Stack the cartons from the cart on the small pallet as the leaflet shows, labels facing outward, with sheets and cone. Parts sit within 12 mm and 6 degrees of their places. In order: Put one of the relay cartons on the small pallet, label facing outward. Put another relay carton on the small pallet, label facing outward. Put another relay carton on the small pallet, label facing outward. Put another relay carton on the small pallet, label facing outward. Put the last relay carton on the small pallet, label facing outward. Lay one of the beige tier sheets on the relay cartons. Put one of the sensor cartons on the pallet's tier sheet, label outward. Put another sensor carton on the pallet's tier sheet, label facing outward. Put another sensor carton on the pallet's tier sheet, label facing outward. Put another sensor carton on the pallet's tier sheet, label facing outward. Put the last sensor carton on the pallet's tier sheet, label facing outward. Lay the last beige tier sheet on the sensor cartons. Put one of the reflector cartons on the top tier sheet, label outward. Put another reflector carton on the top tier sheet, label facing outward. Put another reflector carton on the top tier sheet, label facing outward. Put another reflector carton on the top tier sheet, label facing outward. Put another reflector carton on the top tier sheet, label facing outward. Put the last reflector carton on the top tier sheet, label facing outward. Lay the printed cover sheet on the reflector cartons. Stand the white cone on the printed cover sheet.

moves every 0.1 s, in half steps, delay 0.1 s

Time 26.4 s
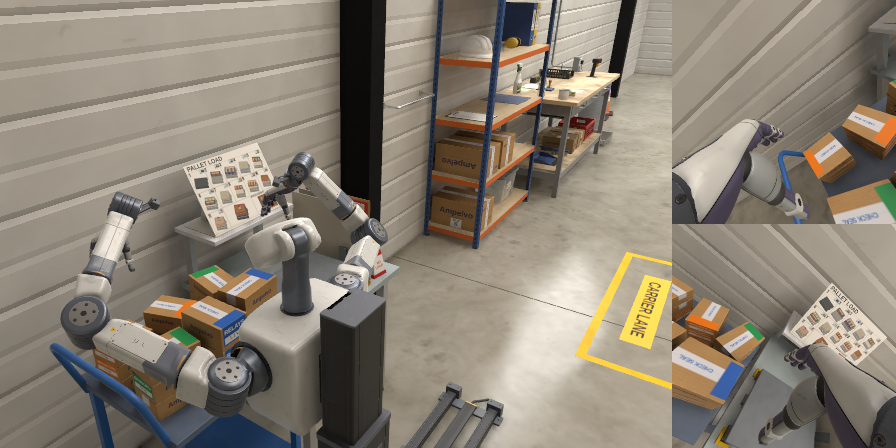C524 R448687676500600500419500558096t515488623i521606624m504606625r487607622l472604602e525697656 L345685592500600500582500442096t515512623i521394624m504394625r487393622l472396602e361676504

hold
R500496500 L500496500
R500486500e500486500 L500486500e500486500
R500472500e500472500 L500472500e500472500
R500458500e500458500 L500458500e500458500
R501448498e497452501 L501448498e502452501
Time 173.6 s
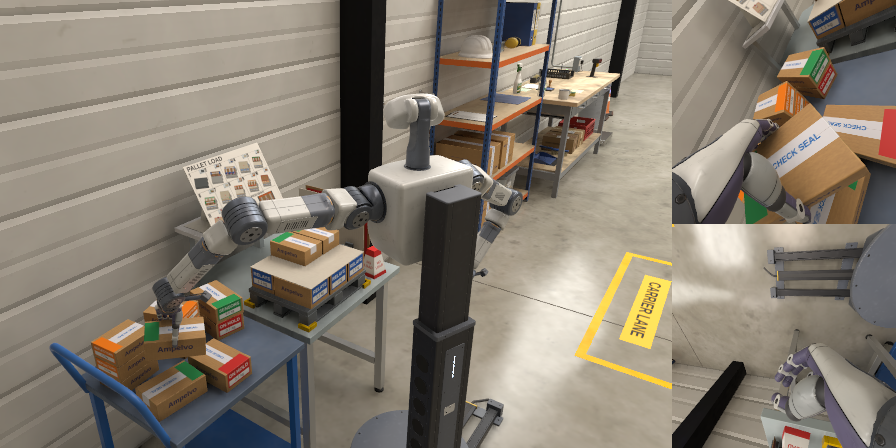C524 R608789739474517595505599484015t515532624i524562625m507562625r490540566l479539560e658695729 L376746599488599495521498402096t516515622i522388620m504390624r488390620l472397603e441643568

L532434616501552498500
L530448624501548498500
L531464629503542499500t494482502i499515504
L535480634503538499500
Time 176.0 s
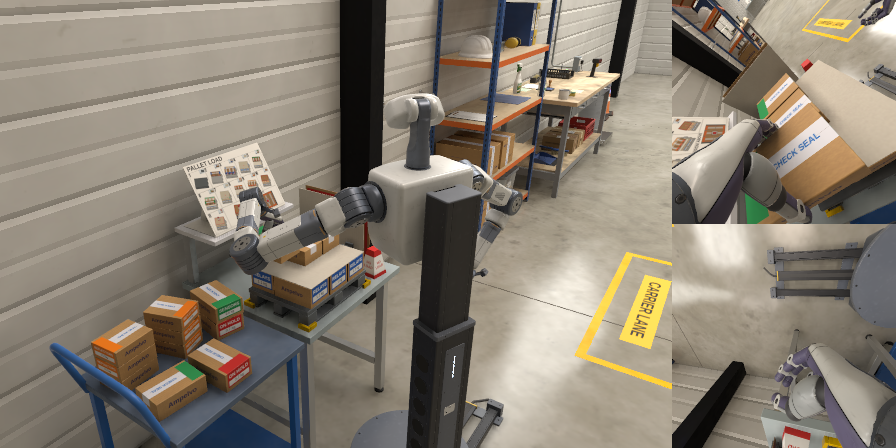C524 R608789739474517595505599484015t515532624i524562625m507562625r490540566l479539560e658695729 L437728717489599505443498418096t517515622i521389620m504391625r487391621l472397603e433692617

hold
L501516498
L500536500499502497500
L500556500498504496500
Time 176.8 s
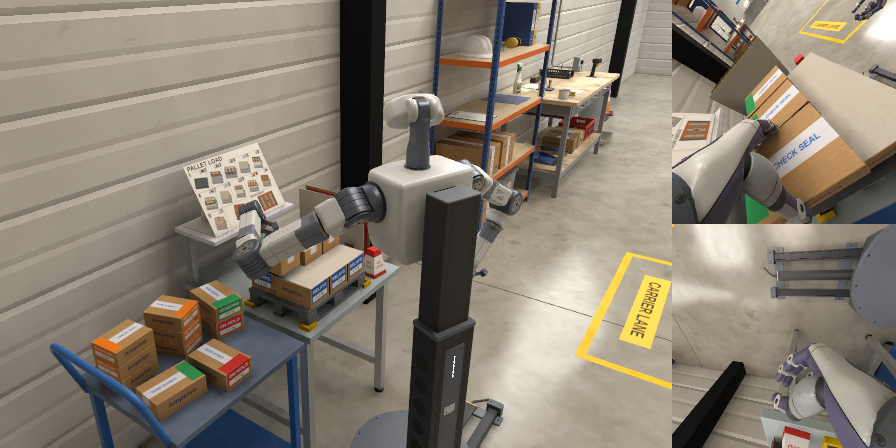C524 R608789739474517595505599484015t515532624i524562625m507562625r490540566l479539560e658695729 L437742717491600504440498420096t517515622i522389620m504391625r488391621l472397603e436697617

L501530498t496484503i500510503m501515502r501510502
L500516500500500500500t497495501i500503501m500505501r500504501l500499500
Lt500501499i500499499m500499499r500499500
Lt500503498i500497498m500497498r500497498l500498499
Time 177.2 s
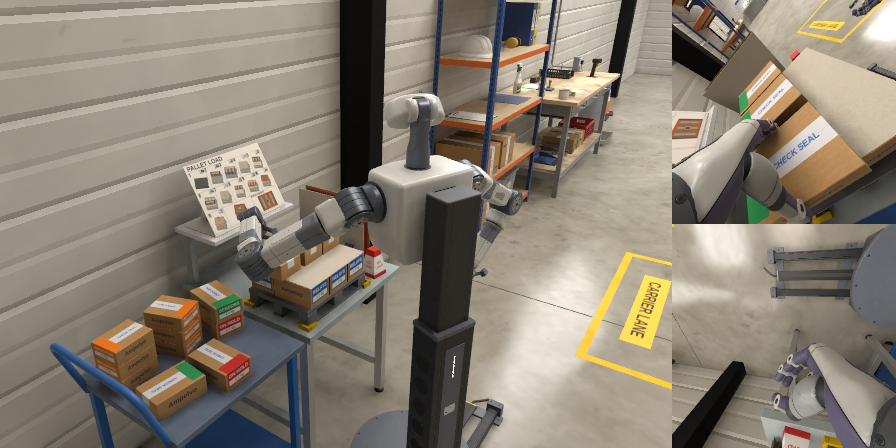C524 R608789739474517595505599484015t515532624i524562625m507562625r490540566l479539560e658695729 L437747717491600504440498420096t517516621i521388619m504390625r487390621l472397603e437699618

Lt500505497i500496497m500496497r500496497l500496497
L501500498t500503498
Li500499500
Lt499501499i500501502m500497498r500496498l500493495
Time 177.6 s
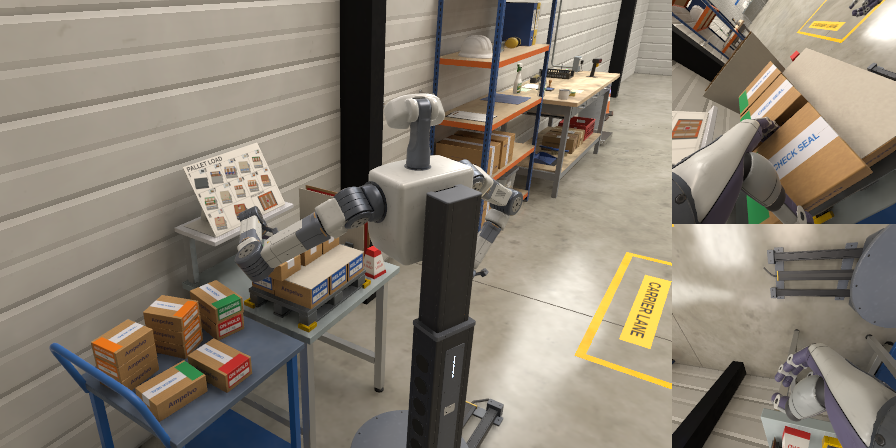C524 R609789739474517595505599484015t515532624i524562625m507562625r490540566l479539560e658695729 L437747717491600504440498420096t518521618i521384617m504386622r487386618l473395602e437699618

L498500499501500498500t498501499i500502503m500498498r500497498
L498498499505500496500i500501501l499493495
L498494499512500491500r500500499
L498492496517502487500l499497498
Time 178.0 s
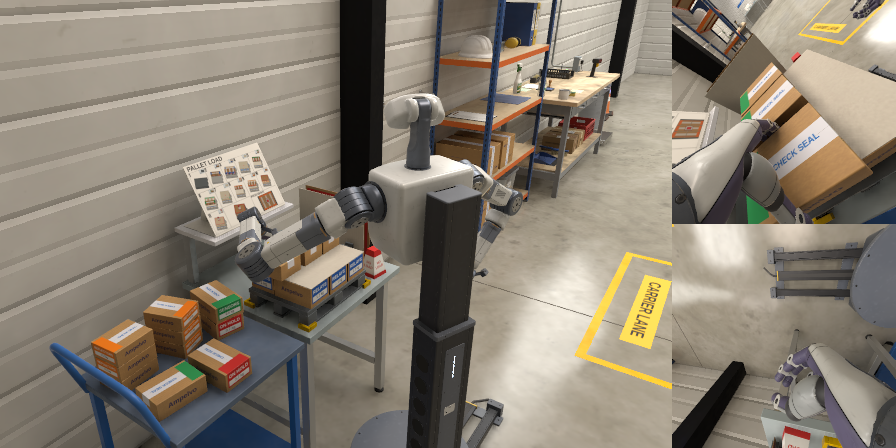C524 R609789739474517595505599484015t515532624i524562625m507562625r490540566l479539560e658695729 L437746717493600506440501420096t516522617i521385619m504383620r487383616l473389598e437699617

L497490493521502485500
L498490496518500485500m500501500
L502492501516500489500
L508496510509500494500
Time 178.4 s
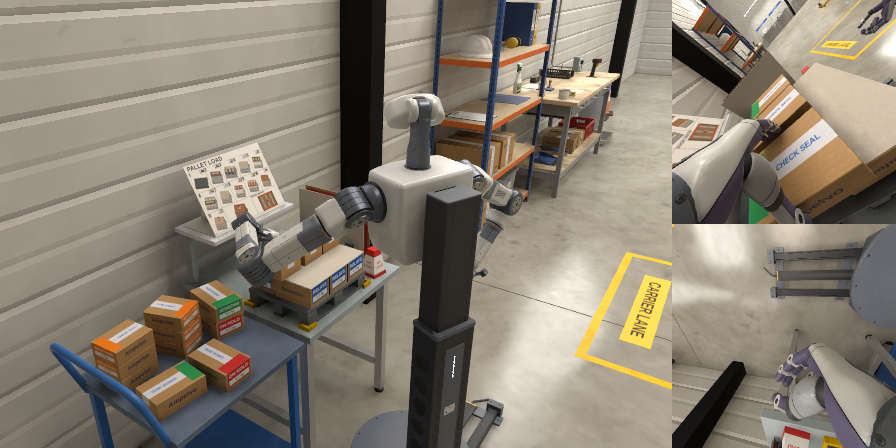C524 R608789739474517595505599484015t515532624i524562625m507562625r490540566l479539560e658695729 L437745717503598519440517421096t516522617i521385618m504384620r487384616l472387596e438700613

L515500518505502496500
L519500523
L520500524t499499500
L516500517
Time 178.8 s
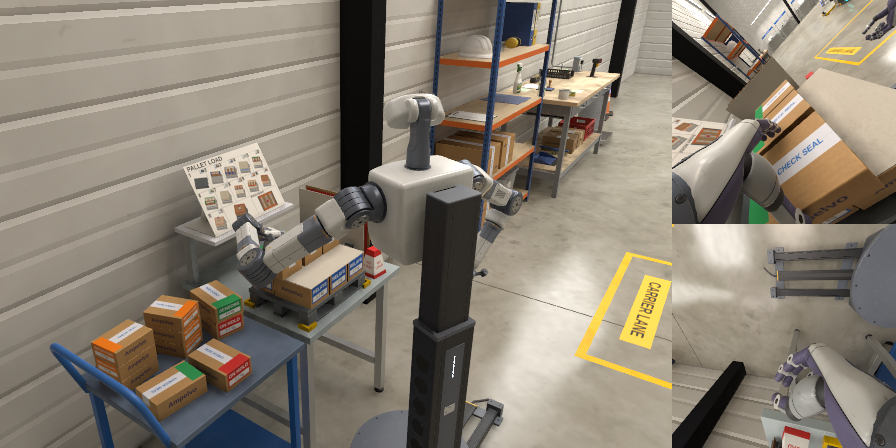C524 R608789739474517595505599484015t515532624i524562625m507562625r490540566l479539560e658695729 L439744720505597522440521423096t516522617i521385618m504384620r487384616l472387596e439702614

hold
hold
Lt500499501
hold
L500488500t500506498i500494496m500494496r500494496l500495496
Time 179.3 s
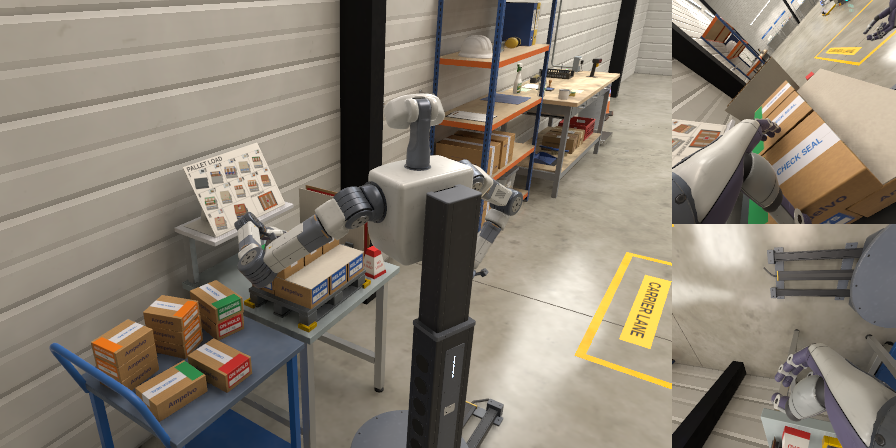C524 R608789739474517595505599484015t515532624i524562625m507562625r490540566l479539560e658695729 L441744721505597522440521423096t515522617i521385618m504384620r487384616l472387596e439702615

L498470496t503507497
L494454494498498503500t502506495l500495496
L496452495493498507500t497501498
L499460497488498512500
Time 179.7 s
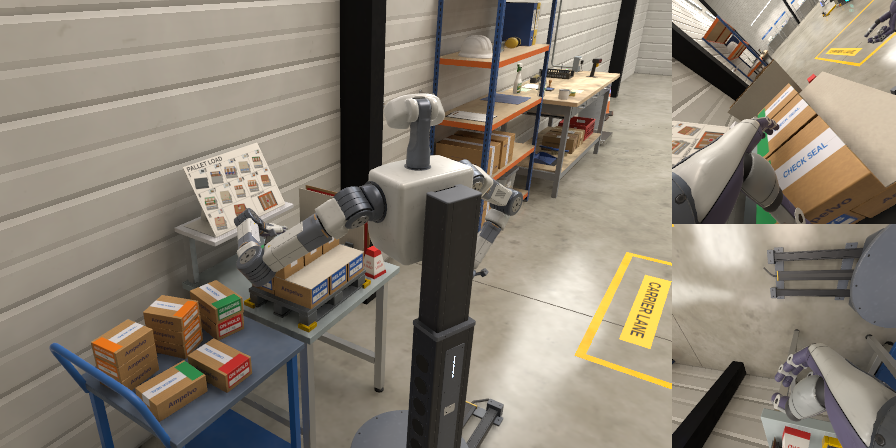C524 R609789739474517595505599484015t515532624i524562625m507562625r490540566l479539560e658695729 L440739721505597522440521422096t517529614i522380615m504379616r487378612l472383593e438700614

L502470504482500515500t499498501
L502480504480500518500
L502484504482498517500
L502490501487498513500
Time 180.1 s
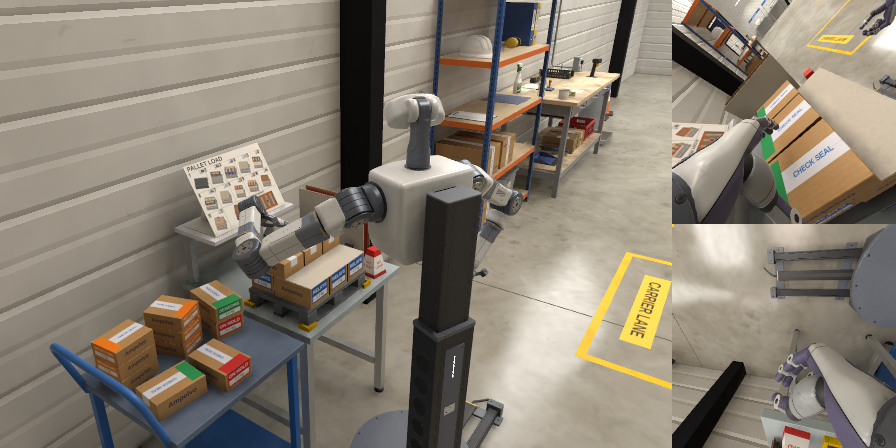C524 R609789739474517595505599484015t515532624i524562625m507562625r490540566l479539560e658695729 L440733721495599512440506421096t515528614i522379615m504378616r487378612l472382591e435696618

hold
L500498500
hold
hold
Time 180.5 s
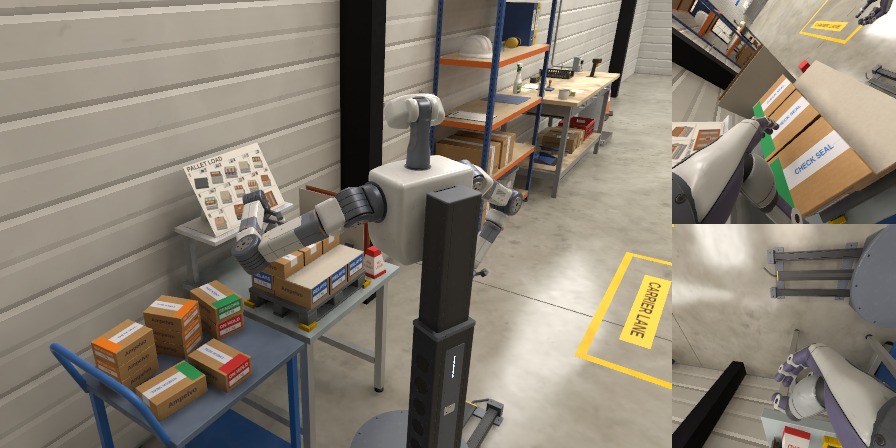C524 R609789739474517595505599484015t515532624i524562625m507562625r490540566l479539560e658695729 L440731721489599506440498420096t515528614i522379615m504378616r487378612l472382591e434694620

B499503496
B495511485
B490523468
B486534451
B481543438
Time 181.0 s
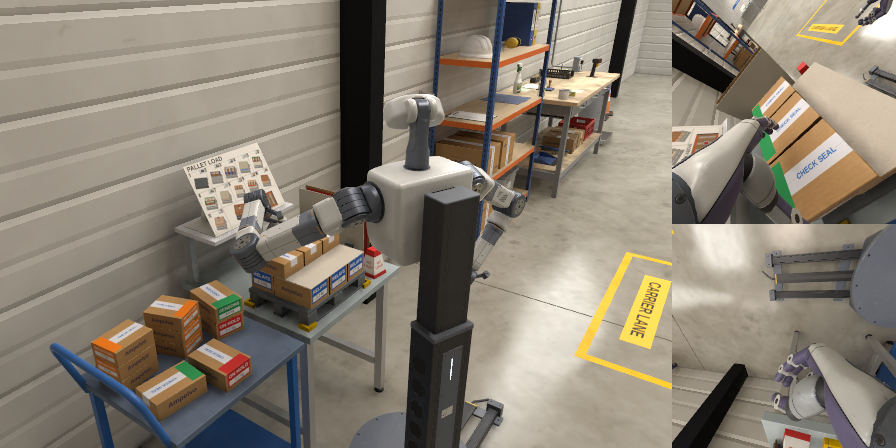C524 R611789734478517596504598483015t515532624i524562625m507562625r490540566l479539560e659695722 L442732723489599506437498422096t515528614i522379615m504378616r487378612l472382591e431694622

B476548431
B472549428
B470547429
B471541435
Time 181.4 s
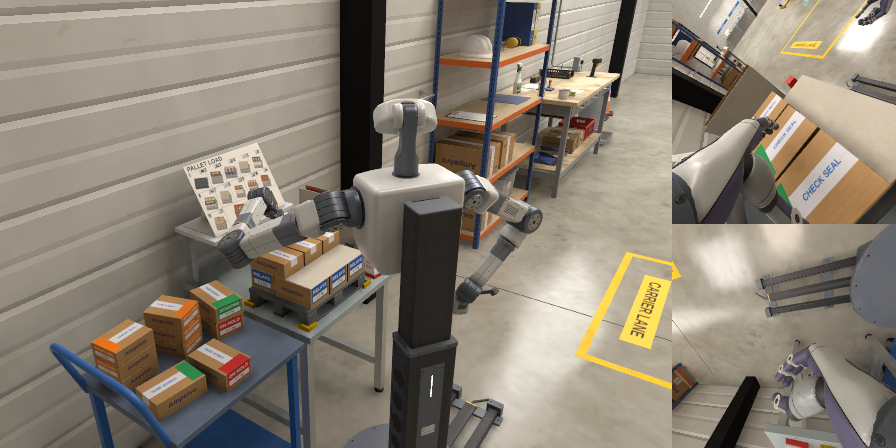C524 R617789706497517598501599483015t515532624i524562625m507562625r490540566l479539560e663695685 L449732727491599508423498436096t515528614i522379615m504378616r487378612l472382591e421694630

B475532446
B481523460
B489512477
hold
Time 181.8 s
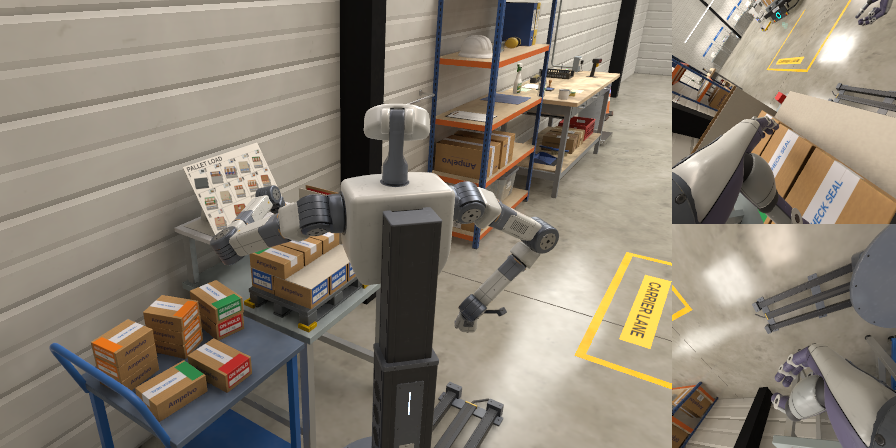C524 R621788679513517598498599483015t515532624i524562625m507562625r490540566l479539560e663695652 L458731726492599510414498449096t515528614i522379615m504378616r487378612l472382591e415694637

hold
hold
hold
hold
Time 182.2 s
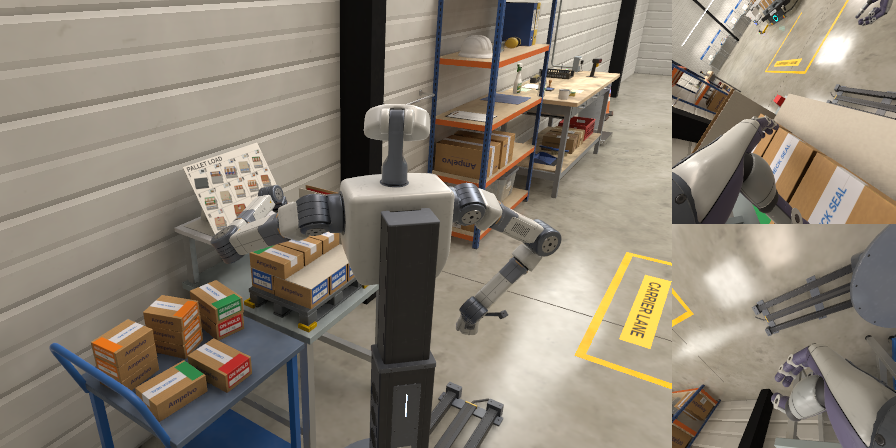C524 R622789677514517598498599483015t515532624i524562625m507562625r490540566l479539560e663695649 L460731728492599510413498450096t515528614i522379615m504378616r487378612l472382591e415694637

hold
hold
hold
L480500487500498500500
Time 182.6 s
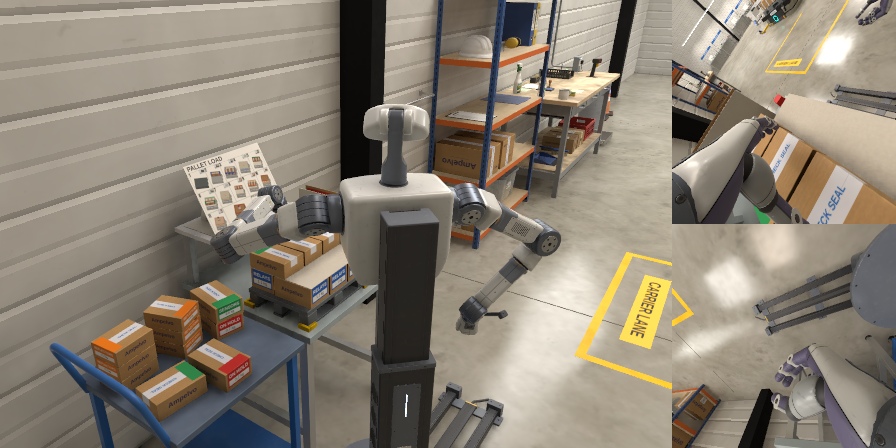C524 R621789677514517598498599483015t515532624i524562625m507562625r490540566l479539560e663695649 L460731727493599510413498450096t515528614i522379615m504378616r487378612l472382591e415694637

L454500472500496500500
L422500452500494500500
L403500440500492500500
L388500431500490500500
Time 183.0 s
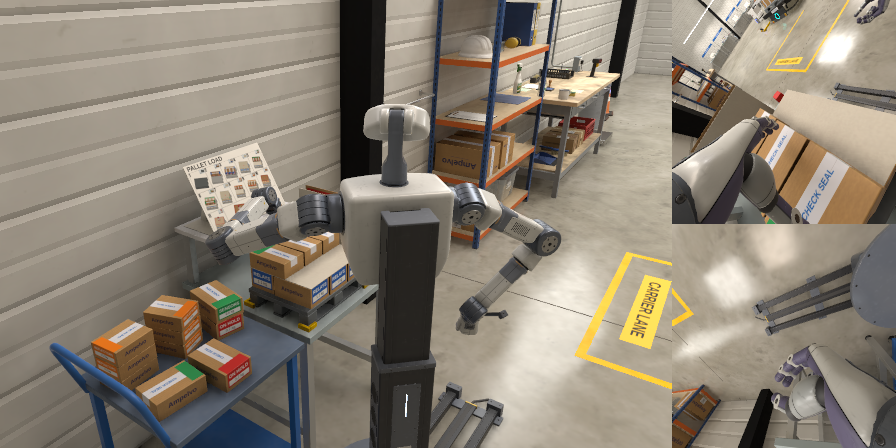C524 R622789677514517598498599483015t515532624i524562625m507562625r490540566l479539560e663695649 L452731722492599510414498448096t515528614i522379615m504378616r487378612l472382591e411692631

L384500429500490500500
L381502427500490500500
L380506428498490499500
L381520429498490499500
